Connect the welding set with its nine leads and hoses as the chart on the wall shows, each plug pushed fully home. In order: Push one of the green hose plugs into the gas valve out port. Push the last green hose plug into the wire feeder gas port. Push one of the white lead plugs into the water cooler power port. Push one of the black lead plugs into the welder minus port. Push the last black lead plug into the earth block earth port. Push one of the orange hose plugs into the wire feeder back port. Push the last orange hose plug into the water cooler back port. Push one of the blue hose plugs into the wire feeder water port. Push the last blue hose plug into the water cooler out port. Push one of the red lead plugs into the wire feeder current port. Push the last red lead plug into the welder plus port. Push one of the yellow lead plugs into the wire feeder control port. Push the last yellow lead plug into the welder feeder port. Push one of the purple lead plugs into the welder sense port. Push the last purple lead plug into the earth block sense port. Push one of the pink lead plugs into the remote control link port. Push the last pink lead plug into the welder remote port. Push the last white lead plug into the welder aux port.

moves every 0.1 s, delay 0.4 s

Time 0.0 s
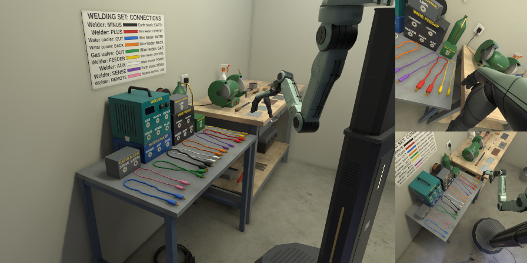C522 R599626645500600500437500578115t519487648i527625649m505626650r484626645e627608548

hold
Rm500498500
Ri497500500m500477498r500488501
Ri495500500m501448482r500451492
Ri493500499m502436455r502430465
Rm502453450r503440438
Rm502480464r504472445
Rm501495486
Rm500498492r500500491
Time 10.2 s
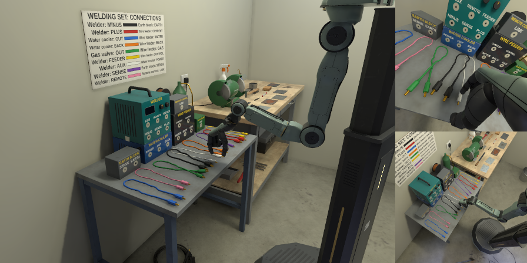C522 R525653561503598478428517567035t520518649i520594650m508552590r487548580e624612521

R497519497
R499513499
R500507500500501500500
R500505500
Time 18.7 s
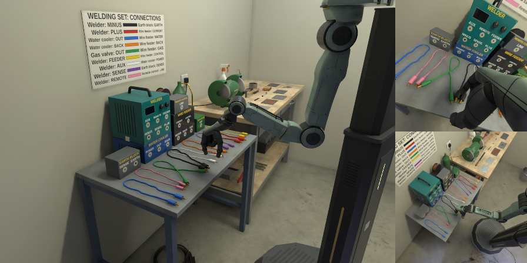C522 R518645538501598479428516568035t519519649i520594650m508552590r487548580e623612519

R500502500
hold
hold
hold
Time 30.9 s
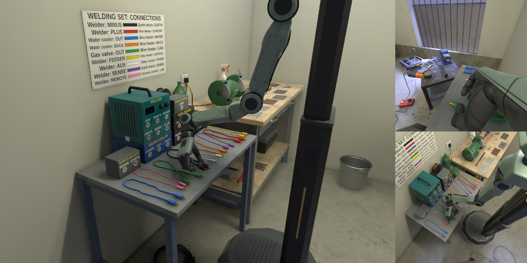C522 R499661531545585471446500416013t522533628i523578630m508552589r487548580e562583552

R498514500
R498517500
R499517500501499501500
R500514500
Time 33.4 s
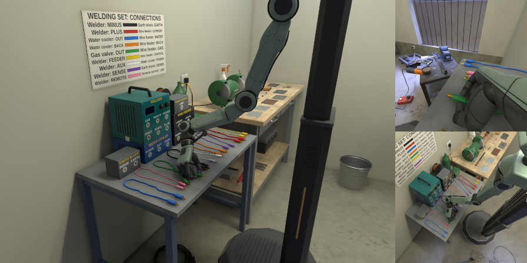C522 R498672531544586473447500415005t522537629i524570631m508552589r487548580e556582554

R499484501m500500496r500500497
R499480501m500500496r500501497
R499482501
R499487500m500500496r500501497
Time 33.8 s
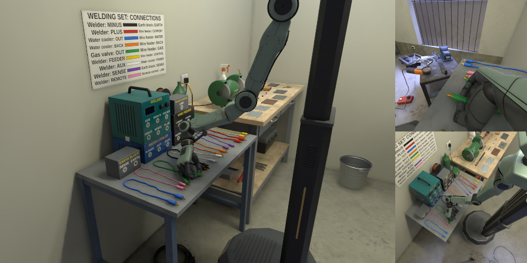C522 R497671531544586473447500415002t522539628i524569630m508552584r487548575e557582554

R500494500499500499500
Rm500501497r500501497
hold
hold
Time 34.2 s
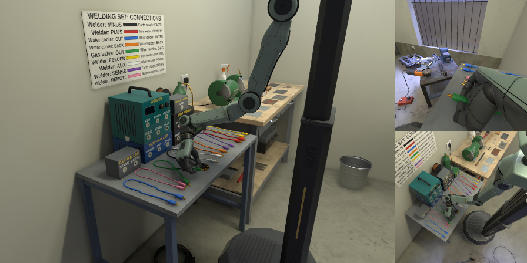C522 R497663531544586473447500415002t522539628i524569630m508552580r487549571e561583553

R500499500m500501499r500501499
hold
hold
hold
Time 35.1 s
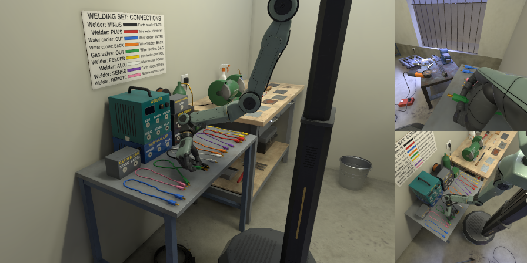C522 R497662531544585472447500415003t522539628i524569630m508554575r487551567e560583553

R499474497507515499500
R498469497508517498500
R498467497509518497500
R497466497509519496500
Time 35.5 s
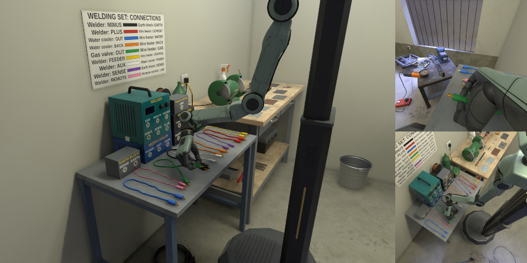C522 R496657531543586473439505421003t522540628i524569630m508554575r487551567e567584551

R497462497510521495500
R497458497511523494500
R495456496509525494500
R494456495507525495500
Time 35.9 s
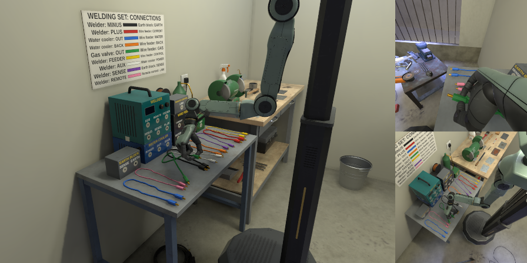C522 R495643530538588473420517443003t522540628i524569630m508554575r487551567e579586547

R492457495505525499500
R490459494503525504500
R488461492501525510500
R486463491500524514500
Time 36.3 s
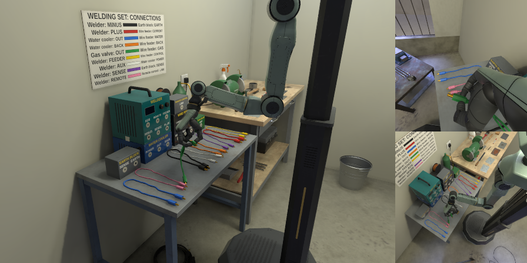C522 R493624529535589472407530479003t522540628i524569630m508554575r487551567e583586546

R485464491501524515500
R485465490502524516500
R485466490504522515500
R486469491505521513500
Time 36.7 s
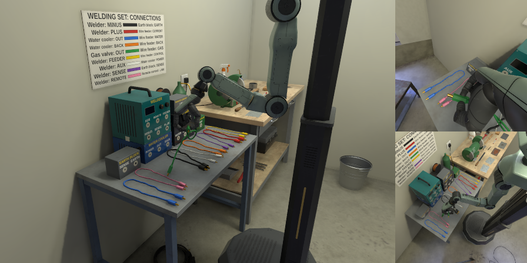C522 R486606525511593465403517517003t521540628i524569630m508554575r487551567e588586546

R487470492505520513500
R487470492506520512500
R487469492506520512500
R489466494504521513500
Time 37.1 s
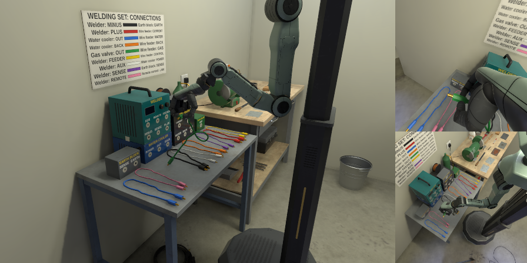C522 R479591522478594473413495550003t521540628i524569630m508554575r487551567e589586547

R491463498501521514500
R495461503496520516500
R498461507492519518500
R500461510491518519500
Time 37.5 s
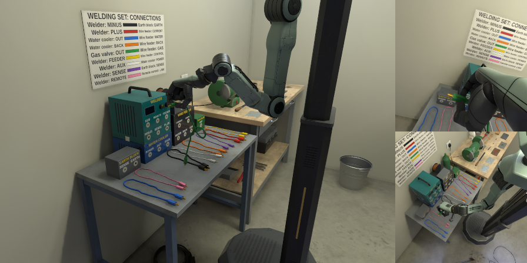C522 R472576520454588490436475573003t522540628i524569630m508554575r487551567e580586543

R501461512491517521500
R503461514492516522500
R504460516494517523500
R506461520497517523500
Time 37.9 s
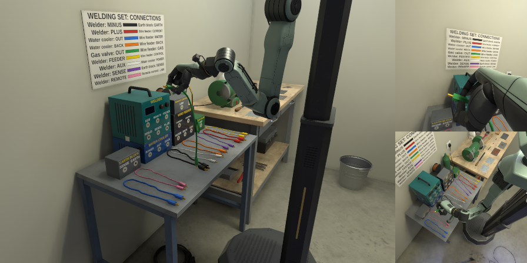C522 R470558523430572500468470590003t522540628i524569630m508554575r487551567e574585538

R508462525499517524500
R511462531501517524500
R514464535502518523500
R516471538501519521500
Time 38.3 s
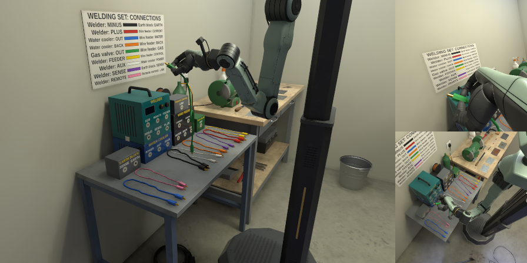C522 R472539530411544515502473596003t522540628i524569630m508554575r487551567e572585535

R517479540500520519500
R518488542499522516500
R519496543498523514500
R520501544497523513500
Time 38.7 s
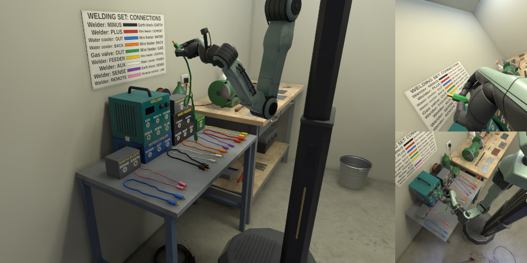C522 R479522546409512539536478591003t522540628i524569630m508554575r487551567e571585535

R520503544497523511500
R520503545498523508500
R520505545498522504500
R518509547497518500500
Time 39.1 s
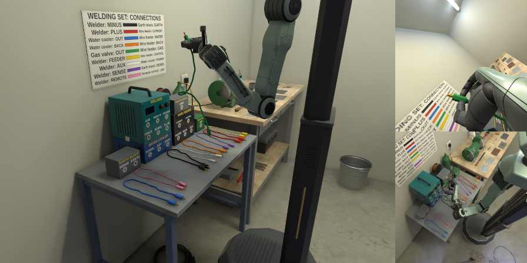C522 R489518565426493567567492574003t521540628i524569630m508554575r487551567e568584537

R514514549496515497500
R510521551493511493500
R505529552490507490500
R502536553489503489500
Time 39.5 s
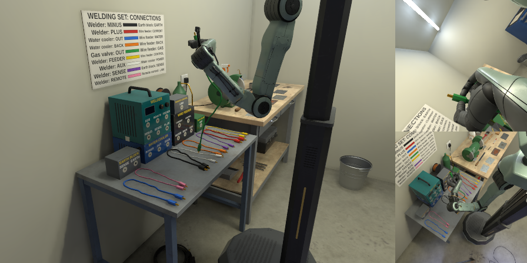C522 R499520585450489586586499550003t521540628i524569630m508554575r487551567e565584540

R502543552488501488500
R504548548489500489500
R506552544489500490500
R507556541490500491500
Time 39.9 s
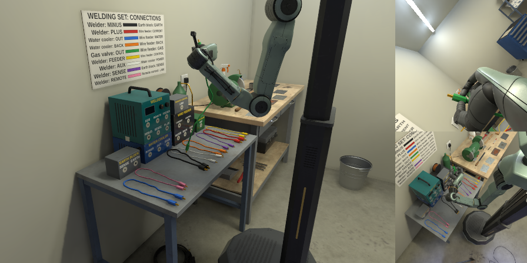C522 R503532608459505591591495541003t521540628i524569630m508554575r487551567e569585545

R507558538490500491500
R508559536488499491500
R509559535486498492500
R510559533483496493500
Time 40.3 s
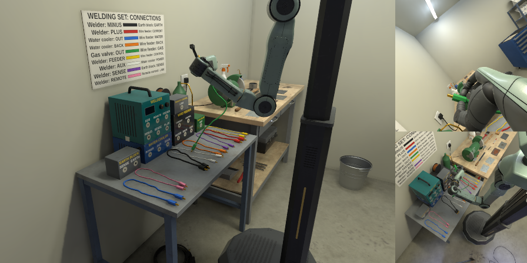C522 R506554628461523589590488542003t521540628i524569630m508554575r487551567e577586547

R511559532480495493500
R513559532477494493500
R513558532475493494500
R514558531476492494500
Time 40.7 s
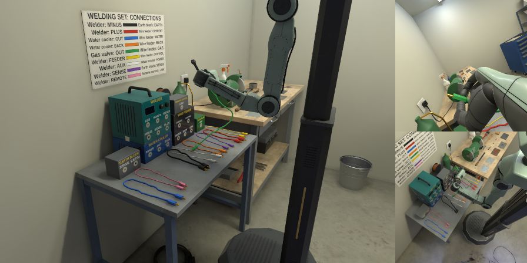C522 R509580643462543582587487547003t521540628i524569630m508554575r487551567e582586547

R515558529477491493500
R517558526479491493500
R519557524482490494500
R521557521484489495500
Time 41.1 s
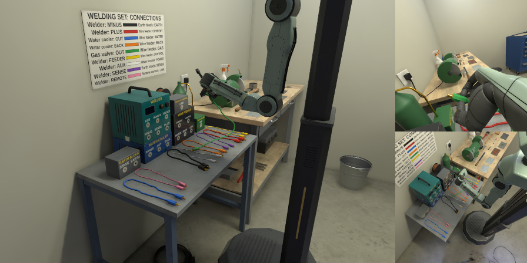C522 R515606656459570558581499558003t521540628i524569630m508554575r487551567e581586549

R522556520486489495500
R521554519488489495500
R517552518489490496500
R508546518491492497500
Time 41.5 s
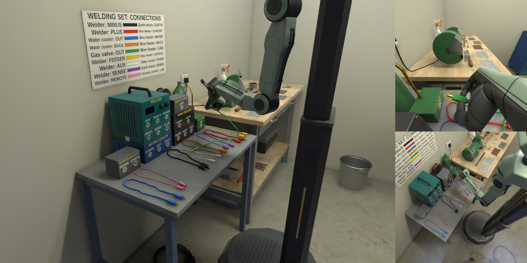C522 R523632665459586530572510569003t521540628i524569630m508554575r487551567e578585555

R499538517494494498500
R489528515496496498500
R483520513
R483513511
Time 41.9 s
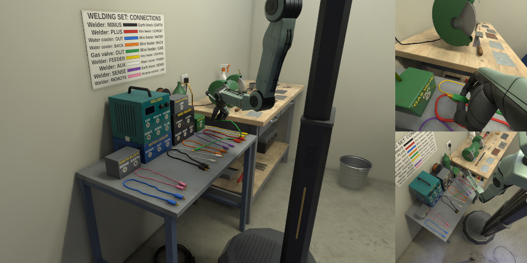C522 R529654673460591510562519577003t521540628i524569630m508554575r487551567e574584565

R487508507
R491504504
R496501503
R499500501
